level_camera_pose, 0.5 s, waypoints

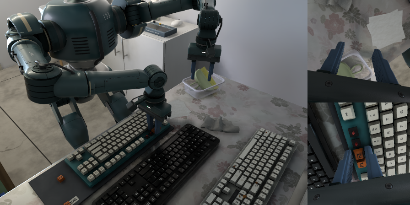R 1 559 606, -1 100 0, -73 0 68, 22. L 178 437 759, 1 100 -1, -97 1 23, 50. Base. Camera 599, 0 59 81, 100 0 0
R500640402499600500427500568022 L545609440501600499403501523050 B500500500

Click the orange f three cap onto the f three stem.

R498632399499600500437500577022
